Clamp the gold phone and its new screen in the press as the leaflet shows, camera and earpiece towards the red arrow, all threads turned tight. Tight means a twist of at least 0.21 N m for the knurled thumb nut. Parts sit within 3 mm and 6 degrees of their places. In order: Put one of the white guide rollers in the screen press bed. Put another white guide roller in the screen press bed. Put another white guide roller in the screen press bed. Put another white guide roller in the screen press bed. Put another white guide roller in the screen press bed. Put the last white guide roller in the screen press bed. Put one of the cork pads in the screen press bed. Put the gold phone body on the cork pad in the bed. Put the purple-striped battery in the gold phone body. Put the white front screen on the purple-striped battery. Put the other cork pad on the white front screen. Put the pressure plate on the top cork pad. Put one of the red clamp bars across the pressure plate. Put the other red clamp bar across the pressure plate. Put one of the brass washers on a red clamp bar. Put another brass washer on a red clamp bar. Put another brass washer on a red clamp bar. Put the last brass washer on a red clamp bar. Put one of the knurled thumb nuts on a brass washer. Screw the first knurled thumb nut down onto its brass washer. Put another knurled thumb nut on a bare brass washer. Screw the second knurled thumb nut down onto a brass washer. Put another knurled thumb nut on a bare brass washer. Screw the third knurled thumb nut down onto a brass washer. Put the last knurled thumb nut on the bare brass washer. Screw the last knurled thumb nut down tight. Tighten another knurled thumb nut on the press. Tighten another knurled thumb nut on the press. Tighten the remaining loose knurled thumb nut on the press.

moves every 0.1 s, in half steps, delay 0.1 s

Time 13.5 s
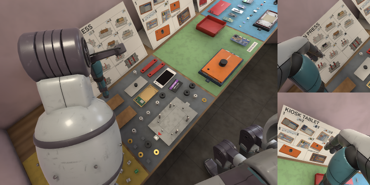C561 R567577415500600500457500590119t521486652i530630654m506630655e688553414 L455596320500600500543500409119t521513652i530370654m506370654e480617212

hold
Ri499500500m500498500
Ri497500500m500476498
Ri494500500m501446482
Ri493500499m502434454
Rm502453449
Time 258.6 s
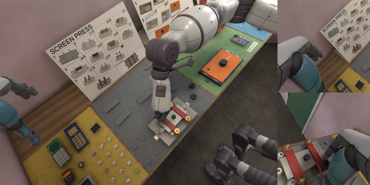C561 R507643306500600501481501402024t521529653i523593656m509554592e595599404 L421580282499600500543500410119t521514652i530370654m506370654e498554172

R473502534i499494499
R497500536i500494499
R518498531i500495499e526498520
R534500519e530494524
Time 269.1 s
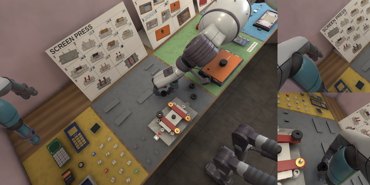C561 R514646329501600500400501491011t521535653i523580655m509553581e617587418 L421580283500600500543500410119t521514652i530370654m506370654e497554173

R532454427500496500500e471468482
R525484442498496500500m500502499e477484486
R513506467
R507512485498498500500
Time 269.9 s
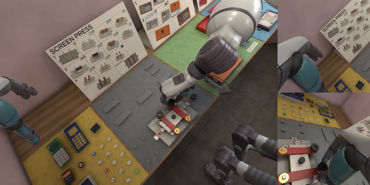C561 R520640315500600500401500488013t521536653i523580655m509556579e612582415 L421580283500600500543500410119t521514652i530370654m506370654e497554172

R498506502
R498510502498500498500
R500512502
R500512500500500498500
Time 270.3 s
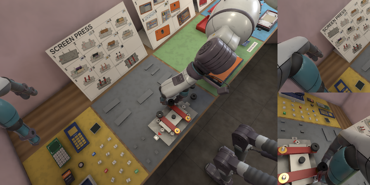C561 R519641316501600499401500488013t521536653i523580655m509556579e612583415 L421580283500600500543500410119t521514652i530370654m506370654e497554172

R500512498
R500508498
R500504500
R500500500
hold
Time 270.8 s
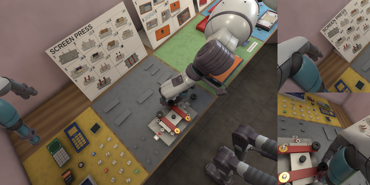C561 R519643316501600499401501488013t521535653i523580655m509556579e612584415 L421580283500600500543500410119t521514652i530370654m506370654e497554172

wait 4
Rt501505499i501495499
Rt500501500i500499500
Rt500499500i500501500
hold
Rt500499500i500501500
Rt500499500i500501500
Rt500495500i499505500
Rt500494500i499506500m500499506
Rt501496500m500498509
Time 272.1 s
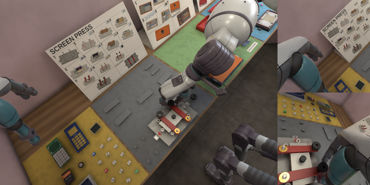C561 R519643316501600499401501488020t521531653i523585655m509556579e612584415 L421580283500600500543500410119t521514652i530370654m506370654e497554172

Rt501499500i500501500m500498509
Rm499500507
Rm500499504
R509500509m500500503
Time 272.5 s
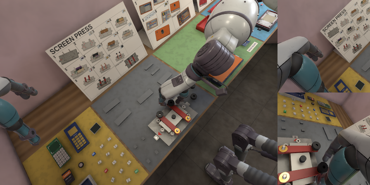C561 R519643316501600499401501488022t521528653i522587655m509554590e612584415 L421580283500600500543500410119t521514652i530370654m506370654e497554172

R524500528502500502500m500500502
R535498539
R537498533
R535500513i500496499
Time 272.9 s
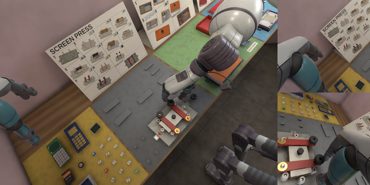C561 R525643322500600500401500488023t521529653i522590655m509554592e620585419 L421580283500600500543500410119t521514652i530370654m506370654e497554172

R533500489i500496499e510492503
R528500472
R518500454
R506502445
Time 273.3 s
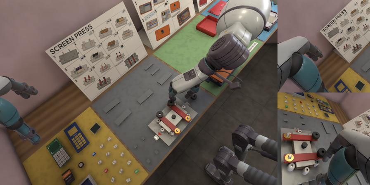C561 R531642318500600500401500489019t521529653i523582654m509554592e620584419 L421580283500600500543500410119t521514652i530370654m506370654e497554173

R486504451502498498500
R473504466i499506501
R467502487i499506501
R469500509e492494497
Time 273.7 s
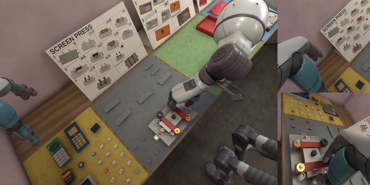C561 R527643311501600501401501488021t521529653i523585654m509554592e611584415 L421580282500600500543500410119t521514652i530370654m506370654e497554172

R474500528e508494503
R481500544i499504500
R492500555i498501500
R508502552i498494499
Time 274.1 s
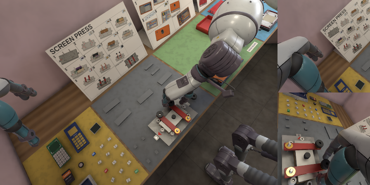C561 R523643316501600501401501487026t521529653i523595655m509554592e613584415 L421580282500600500543500410119t521514652i530370654m506370654e498554172

R523502536i499492499
R533500513i500493499
R533498489
R528500472i500498500e492492495
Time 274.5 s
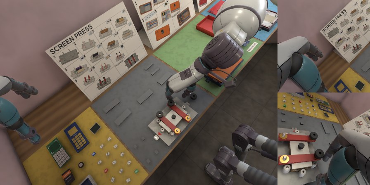C561 R529643322500600500401500489022t521529653i522587654m509554592e622585420 L421580283500600500543500410119t521514652i530370654m506370654e497554173

R519502456e475490490
R506502447
R486502451i499505501
R473502466i499507501
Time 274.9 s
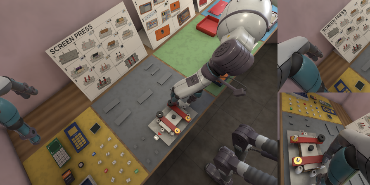C561 R531643314500600500401500489019t521529653i523582654m509554592e617583418 L421580283500600500543500410119t521514652i530370654m506370654e497554173

R467502489i499507501
R469500511i499503500
R474500528
R481500544e527500516
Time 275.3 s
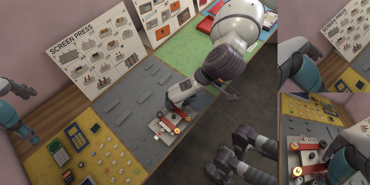C561 R524643312501600500401501488023t521529653i523590655m509554592e611584415 L421580282500600500543500410119t521514652i530370654m506370654e497554172

R494500555e542496523
R510502551i499494500e544496521
R523500534i500492500
R531500512i500493499
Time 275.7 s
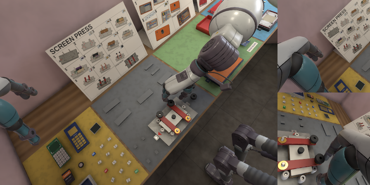C561 R524643321501600500401501488024t521529653i522591655m509554592e618584418 L421580283500600500543500410119t521514652i530370654m506370654e497554172

R533500489i500494499
R528500474i500497499
R521500456
R506502445
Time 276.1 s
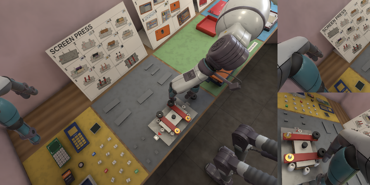C561 R531643320500600500401500489020t521529653i523582654m509554592e621584419 L421580283500600500543500410119t521514652i530370654m506370654e497554172

R488502449i499505501e450496476
R473504466i499507501e456494477
R467502489i499506501e473496486
R469500511i500503500e494500498
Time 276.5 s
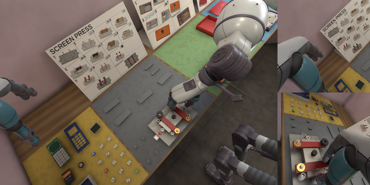C561 R528643311501600501401501488021t521529653i522586654m509554592e612584415 L421580282500600500543500410119t521514652i530370654m506370654e498554172

R474498530i499502500e510502505
R483500543i499503500e525502512
R492500555e540500521
R508502552i498494500e544502523
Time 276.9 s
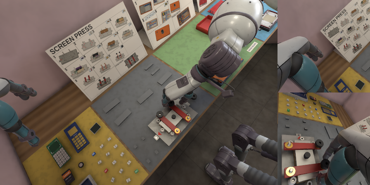C561 R523643316501600501401501488026t521529653i523595655m509554592e613584415 L421580282500600500543500410119t521514652i530370654m506370654e498554172

R525502536i499492500e542502521
R533500513i500493500
R533498489i500495499
R528500472i500498499
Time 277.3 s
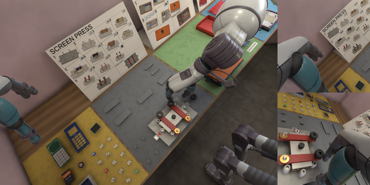C561 R528643322500600500401500488022t521529653i522587655m509554592e621584419 L421580283500600500543500410119t521514652i530370654m506370654e497554173

R519502458
R504500450
R486502453i499505501e452494476
R473502466i499507501
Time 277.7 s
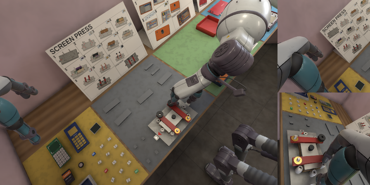C561 R531643314500600500401500489019t521529653i523582654m509554592e617585418 L421580283500600500543500410119t521514652i530370654m506370654e497554173

R467502487i498507501
R469502509i499505501
R474500530
R481500536
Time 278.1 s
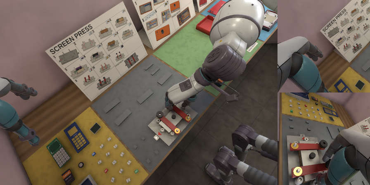C561 R525643312501600500401501488022t521529653i523588655m509554592e611584414 L421580283500600500543500410119t521514652i530370654m506370654e497554172

R490502527
Ri499494499
R502500504i499493499
R502500502i500492499
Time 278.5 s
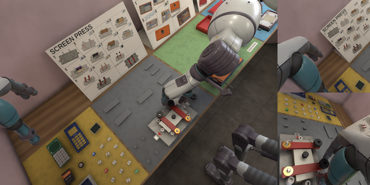C561 R523643316501600500401501488025t521529653i521594656m509554592e613585416 L421580283500600500543500410119t521514652i530370654m506370654e497554172

Ri500491498
R505502510i501490498
R508502525i501489498e525498514
R515500537i501488498e538494519
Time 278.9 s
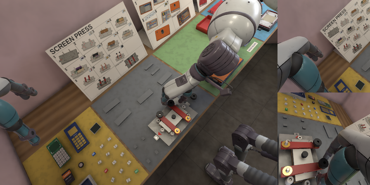C561 R523643317501600500401501488025t521529653i521593655m509554592e614585416 L421580283500600500543500410119t521514652i530370654m506370654e497554172

R523500532i501487498e537494517
R529500516i501488498
R532500499
R531500482i500496500
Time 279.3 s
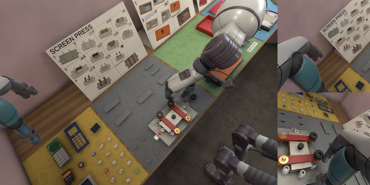C561 R527643322500600500401501488019t521529653i523581653m509554592e621584419 L421580283500600500543500410119t521514652i530370654m506370654e497554172

R524500468500500500500i499500501
R513502461i499505501
R501502458i499507501
R489502461i498509501e456496477
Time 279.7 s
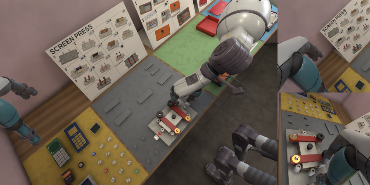C561 R531644316500600500401500489018t521529653i523580654m509554592e619585418 L421580283500600500543500410119t521514652i530370654m506370654e497554172

R476502472i498509502e462492481
R469500488i499508501
R470500506
R476500522i499504500
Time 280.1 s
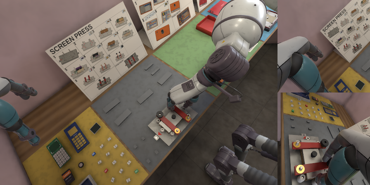C561 R526644311501600501401501488022t521529653i522587655m509554592e612584415 L421580283500600500543500410119t521514652i530370654m506370654e497554172

R481500538
R487500541i498501500
R494502529i499495500
Ri500493499
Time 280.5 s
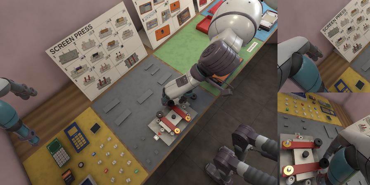C561 R523644317501600500401501488026t521529653i521595655m509554592e614585416 L421580283500600500543500410119t521514652i530370654m506370654e497554172

Ri500492499
Ri500491499
R504500502i501490499
R500498502i501489499
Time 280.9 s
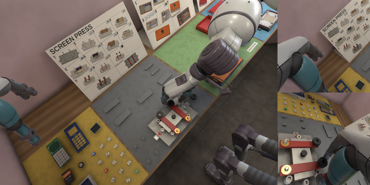C561 R523644317500600500401500488025t521529653i521593655m509554592e615585416 L421580283500600500543500410119t521514652i530370654m506370654e497554172

R492498501i501488498
R494490500i501488498
R508476501i501489498
R520464502e514472505
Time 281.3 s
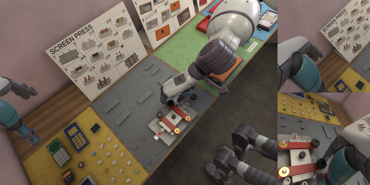C561 R521643318501600500401501488022t521529653i522588655m509554592e614585416 L421580283500600500543500410119t521514652i530370654m506370654e497554172

R529462506e521468506
R541476515500502500500i500495499
R566504529500504500500i499504501
R585528539i499507501
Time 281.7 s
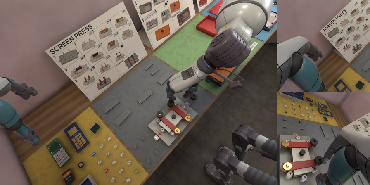C561 R531637320500600501401500490019t521529653i523581654m509554592e622581420 L421580283500600500543500410119t521514652i530370654m506370654e497554172

R594542541e593528535
R583546536500502500500e587526529
R558542525
R531534514500502498500
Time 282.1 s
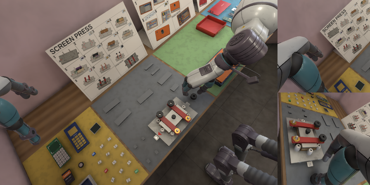C561 R546645328499600501400499491021t521529653i522587654m509554592e637585425 L421580283500600500543500410119t521514652i530370654m506370654e497554172

R510518505
R502504500
hold
hold
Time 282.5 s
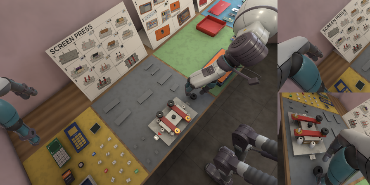C561 R549649328500600500400500492022t521529653i522587654m509554592e642589426 L421580283500600500543500410119t521514652i530370654m506370654e497554172

hold
R500516502
R500532502
R500538502
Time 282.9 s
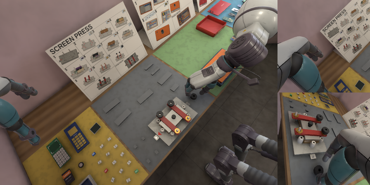C561 R549651329500600500400500492022t521529653i522587654m509554592e642589426 L421580283500600500543500410119t521514652i530370654m506370654e497554172

R500532502e500518498
R500520500
hold
hold
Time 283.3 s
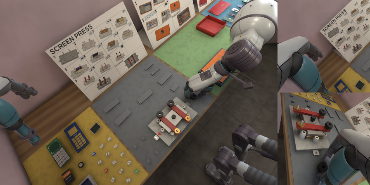C561 R549656329500600500400500492022t521529653i522587654m509554592e642594426 L421580283500600500543500410119t521514652i530370654m506370654e497554172

Rt500503500
Rt500506500i500496500
Rt500506500i501493501
Rt500505500i501491501
Rt500504500i501495500
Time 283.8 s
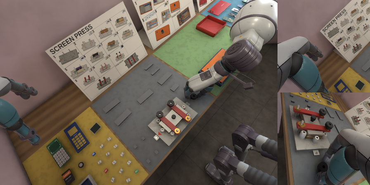C561 R549656329500600500400500492015t522534653i523584655m509554592e642594426 L421580283500600500543500410119t521514652i530370654m506370654e497554172

Rt500501499
Rt500505498i500495498m500500499
Rt501509497i501491497m500499496
Rt501510498
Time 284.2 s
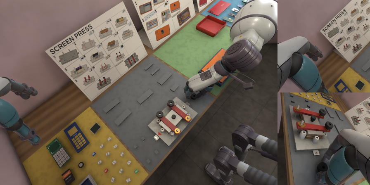C561 R549656329500600500400500492013t521534653i523580655m509554592e642594426 L421580283500600500543500410119t521514652i530370654m506370654e497554172

Ri501491498m500500496
Rm500500496
Rm500500496
Rm500500496
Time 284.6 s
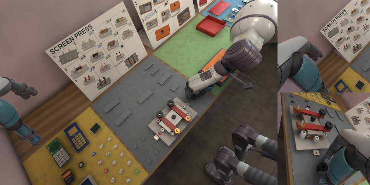C561 R549656329500600500400500492012t521535653i523580655m509554587e642594426 L421580283500600500543500410119t521514652i530370654m506370654e497554172

R500496500
R500478500m500500496
R496458496
R482446471500498500500
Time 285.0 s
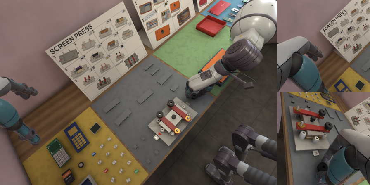C561 R549654329500600500400500492012t521535653i523580655m509554583e642593426 L421580283500600500543500410119t521514652i530370654m506370654e497554172

R465442443m500501498e420456478
R447452416e380458459
R436464399500498500500e363468445
R433474391m500501499e360478433
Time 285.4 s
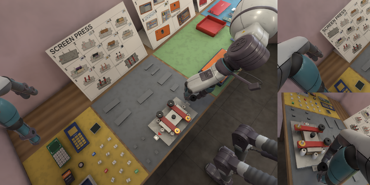C561 R542643318500600500400500491012t521535653i523580655m509554579e627585422 L421580283500600500543500410119t521514652i530370654m506370654e497554173

R435476391500498500500e368482424
R440482396500498500500e384486425
R445488408500498502500e402494428
R459502435500498502500e434502447
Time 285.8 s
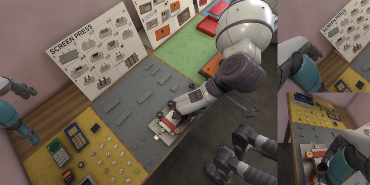C561 R529638296501600500401501489012t521535653i523580655m509555578e599580406 L421580283500600500543500410119t521514652i530370654m506370654e497554173

R477514464e463508469
R491514487498498502500
hold
hold
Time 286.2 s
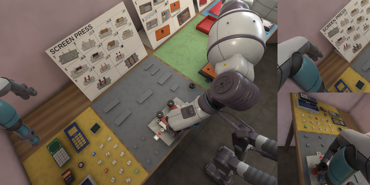C561 R523640286500600500401500488012t521535653i523580655m509555578e589581399 L421580283500600500543500410119t521514652i530370654m506370654e497554172

hold
hold
R500504500
R502510500
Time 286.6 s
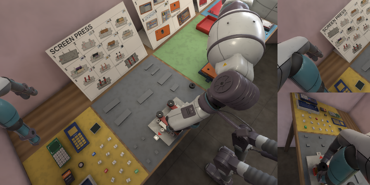C561 R523640286500600500401500488012t521535653i523580655m509555578e589581399 L421580283500600500543500410119t521514652i530370654m506370654e497554172

R502512500498500498500
R500512500
R500512500
hold
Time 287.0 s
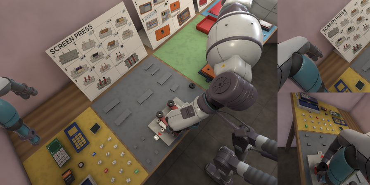C561 R523642286501600499401501488012t521535653i523580655m509555578e589583399 L421580283500600500543500410119t521514652i530370654m506370654e497554172

R502504500
R500500500
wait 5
Rt501505499i501495499
Rt500501500i500499500
Rt500499500i500501500
hold
Rt500499500i500501500
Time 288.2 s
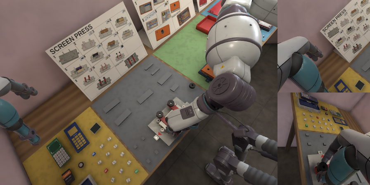C561 R523643286501600499401501488015t521534653i523582655m509555578e589584399 L421580283500600500543500410119t521514652i530370654m506370654e497554172

Rt500499500i500501500
Rt500495500i499504500
Rt500494500i499506500m500499506
Rt500496500m500500507
Ri500502499m500500507
Rm500500507
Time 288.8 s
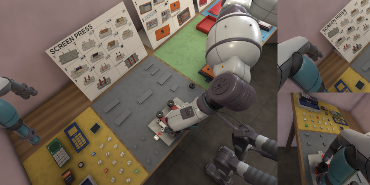C561 R523643286501600499401501488023t521528653i522587655m509555583e589584399 L421580283500600500543500410119t521514652i530370654m506370654e497554172

Rm500499506
R509500509502500500500
R524500528m500500503
R535500539502500502500
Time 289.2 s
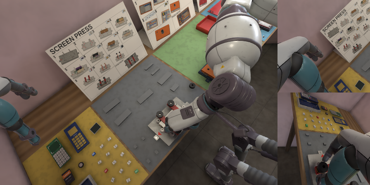C561 R524643287501600500401501488023t521528653i522588654m509554591e592584401 L421580283500600500543500410119t521514652i530370654m506370654e497554172

R537500531i500498500
R535500513
R533500491i500495500e502490500
R528500472
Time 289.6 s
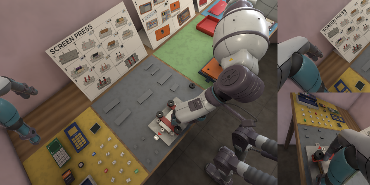C561 R530643293500600500401500488023t521528653i522589655m509554592e597585405 L421580283500600500543500410119t521514652i530370654m506370654e497554172

R518500454i500497500
R506500445
R486502451i499504501
R473502468i499506501
